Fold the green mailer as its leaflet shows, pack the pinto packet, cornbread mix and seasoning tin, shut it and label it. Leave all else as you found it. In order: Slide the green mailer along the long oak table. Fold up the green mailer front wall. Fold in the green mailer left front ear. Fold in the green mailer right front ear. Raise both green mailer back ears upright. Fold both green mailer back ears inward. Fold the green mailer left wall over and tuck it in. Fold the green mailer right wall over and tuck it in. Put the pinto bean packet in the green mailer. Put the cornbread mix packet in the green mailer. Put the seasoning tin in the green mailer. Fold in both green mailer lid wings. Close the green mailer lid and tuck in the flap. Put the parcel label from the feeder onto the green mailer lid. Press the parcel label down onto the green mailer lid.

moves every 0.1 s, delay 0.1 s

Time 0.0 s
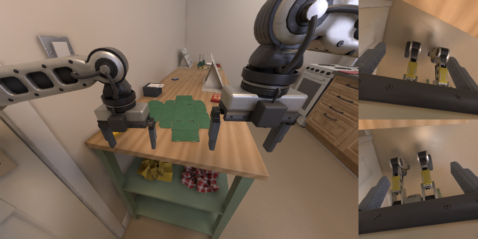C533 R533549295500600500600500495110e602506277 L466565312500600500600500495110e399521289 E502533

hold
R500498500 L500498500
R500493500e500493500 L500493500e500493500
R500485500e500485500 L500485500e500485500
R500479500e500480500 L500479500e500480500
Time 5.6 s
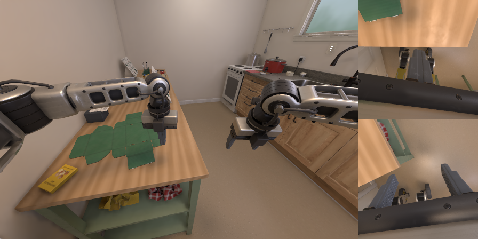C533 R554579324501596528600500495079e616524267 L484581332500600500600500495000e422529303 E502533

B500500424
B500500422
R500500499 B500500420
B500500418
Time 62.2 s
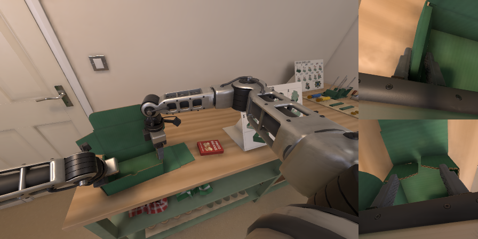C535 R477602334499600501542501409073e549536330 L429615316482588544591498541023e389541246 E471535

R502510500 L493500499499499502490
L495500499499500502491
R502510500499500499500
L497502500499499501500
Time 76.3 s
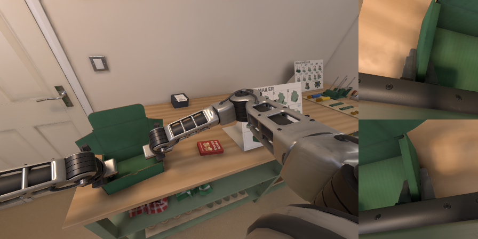C535 R473617341481589542591500541010e550544330 L427617316481589541591500542009e389543247 E471535

R499498500 L500497500
R499489499 L500489498
R500481497 L501482496
R503473492 L503475493
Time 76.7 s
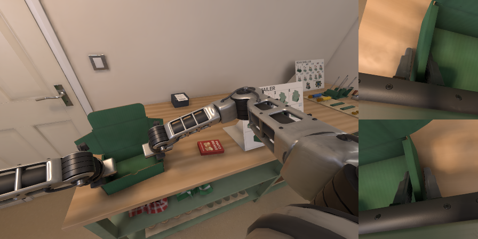C535 R474611339481589542591500541022e552542329 L428611314481589542591500542022e388540245 E471535

R505468488 L505471490
R507464485 L507467486
R509463485499502500508 L507464485
R517473491496509502500 L506468487e497480494
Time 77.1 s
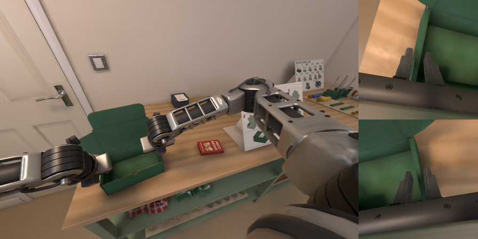C535 R477597334481589542592500540030e556534329 L431598309481588543591500542022e386533242 E471535

R526486498492518504512 L505476490e497483495
R533499506489525506500 L503488494
R537508511488530506512 L501497498
R538512513489532505500
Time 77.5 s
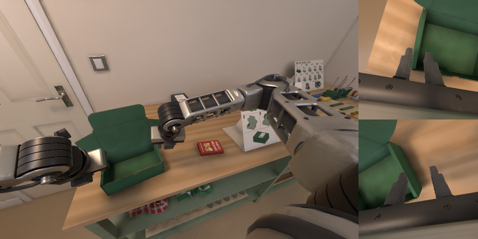C535 R491596335488593534599511504054e568535327 L432592305480588543591500542022e385529240 E471535

R538511513489533504511
R538511512490533503500
R538511512491533503512
R538510513491534502500
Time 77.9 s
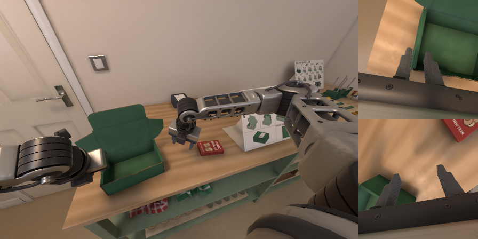C535 R510601341498598522584514447077e581537321 L432592306481588543591500542022e385529240 E471535

R539510513492534500512
R538510513493534499500
R538510512494534499511e515498491
R537510512495533498500
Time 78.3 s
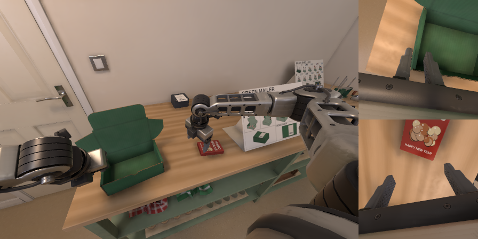C535 R525604346506599511551506414100e589537317 L432592306481588543591500542022e385529240 E471535

R535508512496531497505
R528507509497525497500
R519505506498518497500
R510503503499509498500
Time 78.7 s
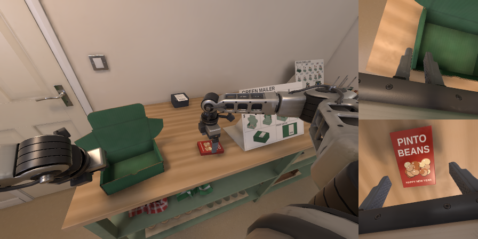C535 R537607350513599502515500401105e592537315 L432591306480588543591500542022e385528240 E471535

R503501501
hold
hold
R501508502e498498501
R502515503
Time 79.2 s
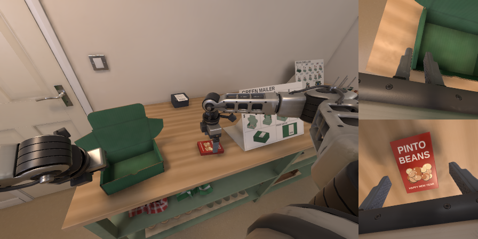C535 R538608351513599502513500401105e592537315 L432592306481588543591500542022e385528241 E471536

R502519503
R502519502
R502517501
R501514500
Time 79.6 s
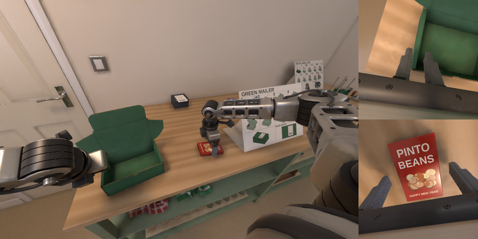C535 R539618352513599502513500401105e591541315 L432593306481588543591500542022e385529241 E471535

R501508500
hold
R500500500
R500500500500500500496
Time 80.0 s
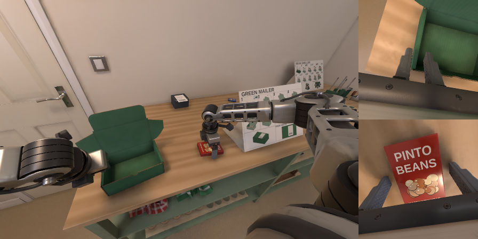C535 R540620352513599502513500401105e590542315 L432593306481588543591500542022e385529241 E471535

hold
R500500500500500500496
hold
R500500500500500500496
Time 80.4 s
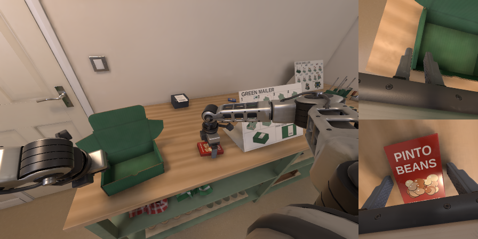C535 R540620352513599502513500401097e590542315 L432593306481588543591500542022e385529241 E471535

hold
R500500500500500500496
hold
R500500500500500500496
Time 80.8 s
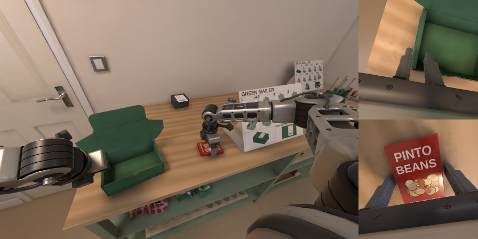C535 R540620352513599502513500401085e590542315 L432593306480588543591500542022e385529241 E471535

hold
R500500500500500500496
hold
R500500500500500500496
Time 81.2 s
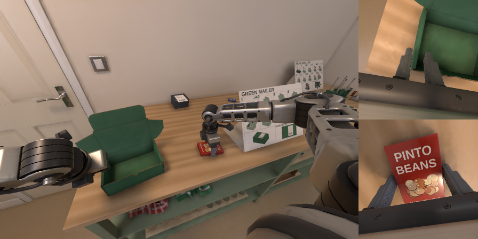C535 R540620352513599502513500401081e590542315 L432593306481588543591500542022e385529241 E471535

hold
R500500500500500500496
hold
R500500500500500500496
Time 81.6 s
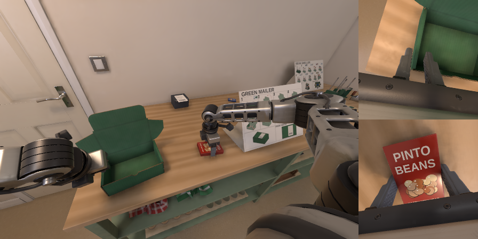C535 R540620352513599502513500401074e590542315 L432593306481588543591500542022e385529241 E471535

hold
R500500500500500500496
R500500500500500500505
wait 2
R500488500 L492497494498500499500
R497476499500498500500 L482493486497499498500
R484470494500490501500 L471489476495498498500
R470470488499481501500 L464488470494498497500
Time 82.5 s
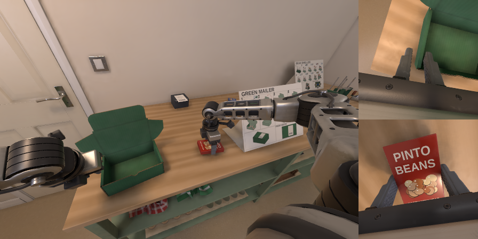C535 R538614351513599502516500401074e591539315 L426591301482590540590500543022e381528232 E471535

R459475484498473502500 L461486468493497497500
R452480482498467502500e477494515 L462486468493497497500
R450484480499465502500e470493517 L470489475494498497500
R449485480499466502500 L479493482496499498500
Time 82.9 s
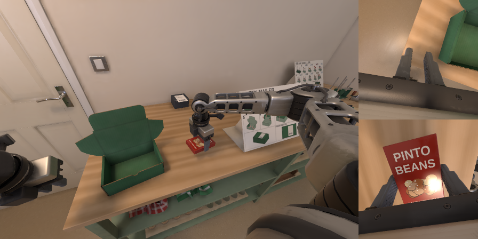C535 R520603344509599505557499418074e581536321 L410585288485594530589500546022e376526212 E471535

R449486481499466502500 L489496491
R448488481500465502500
R446490481500465501500
R444491481501466501500 L500501500500499500500
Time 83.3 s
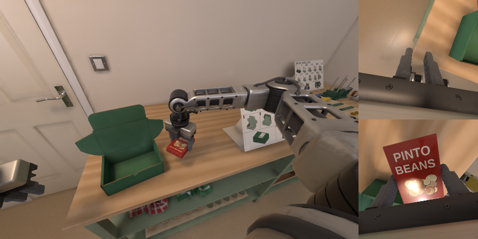C535 R496597335503600508591500458074e563535328 L406583284486595527588500547022e375526208 E471535

R442492480502466501500
R442494480502466501500 L500500500
R443497481502467500500
R446499482503470500500
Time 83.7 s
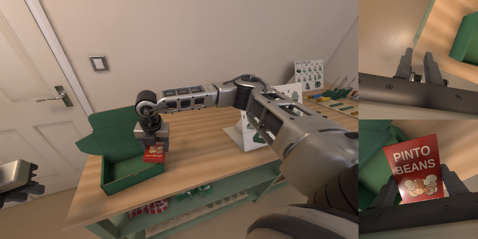C535 R468594326498599510599500516074e540535329 L406583284486595527588500547022e375526208 E471535

R457500485503476501500
R471500490502484501500
R485500496501492500500
hold
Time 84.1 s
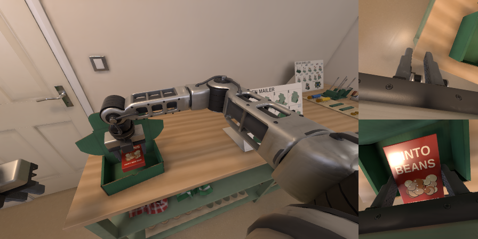C535 R454594321495599512591500541074e527535327 L406583284486595527588500547022e375526208 E471535

hold
hold
hold
hold
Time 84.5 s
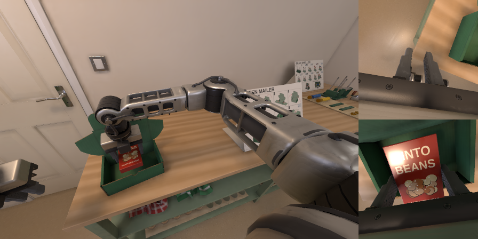C535 R453594321495599513591500541074e527535327 L406583284486595527588500547022e375526208 E471535

R498508505
R497516510
R497522508
R498525504
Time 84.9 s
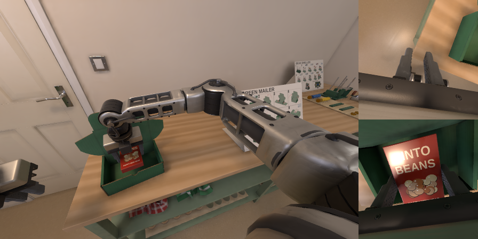C535 R452602324495599512591500541074e527538326 L406583284486595527588500547022e375526208 E471535

R500526501
R500526500
R500525500
R500524500
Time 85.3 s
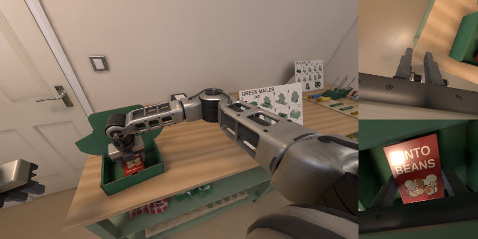C535 R452612325495599513591499541074e526544326 L406583284486595527588500547022e375526208 E471535

R500520500
R500514500
R500507499
R500502500500500500513
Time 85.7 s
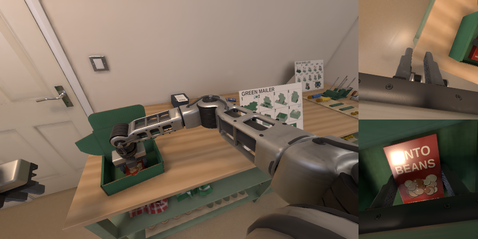C535 R452619325495599513591500541075e525547325 L406583284486595527588500547022e375526208 E471535

hold
hold
hold
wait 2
R501490499
